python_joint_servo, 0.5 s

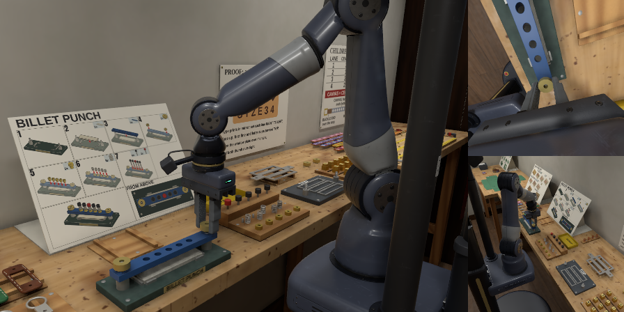R joints -48 19 104 0 57 138, 299 261 70, 0 0 -100, 100 0 0, 28. Torso joints 451. Base. Camera -239 779 413, 65 -72 -26, -74 -68 3
arm.servo_j([-0.830, 0.324, 1.822, -0.002, 0.994, 2.402])
arm.gripper.move(0.028)
torso.move(0.451)
base.move(0.000, 0.000, 0.000)

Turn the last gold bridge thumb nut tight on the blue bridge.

arm.servo_j([-0.830, 0.323, 1.822, 0.004, 0.989, 2.900])
arm.gripper.move(0.000)
